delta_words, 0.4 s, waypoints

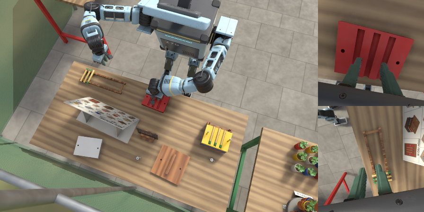R -381 1221 730, 0 100 0, -35 0 -94, 20. L -72 1463 580, -1 100 1, -92 -1 39, 38. Base. Camera 1540, -3 94 33, 100 3 0

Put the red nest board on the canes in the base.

R right 0 L right 1 down 45 away 2 tipaway 0 open 24 B500500500
